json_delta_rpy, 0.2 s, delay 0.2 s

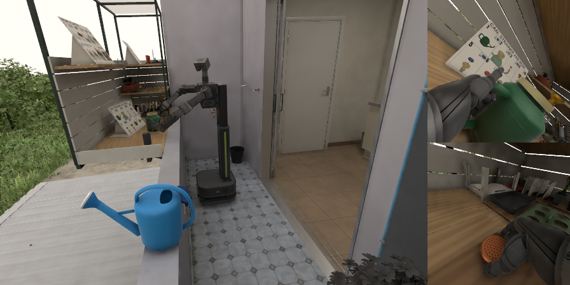R 624 -370 21, 44 22 -87, 45 -89 0, 39, tips 12 4 105, 12 75 106, 6 37 62, -8 34 55, -18 33 50. L 584 181 99, -4 -100 1, -100 4 -1, 0, tips 57 -79 67, 19 -36 49, 4 -35 44, -10 -35 44, -24 -39 53. Base. Camera 263 2242 594, -11 -93 -34, -99 13 -5

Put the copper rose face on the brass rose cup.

{"right": {"grip": 0.26, "thumb": {"thumb_x": -0.8, "thumb_y": 1.7, "thumb_z": 0.0}, "index": {"index_x": 0.1, "index_y": -1.8, "index_z": 0.0}, "middle": {"middle_x": 0.0, "middle_y": 0.1, "middle_z": -3.2}, "ring": {"ring_x": 0.1, "ring_y": 0.0, "ring_z": -2.7}, "little": {"little_x": -0.4, "little_y": 0.1, "little_z": -2.3}}}
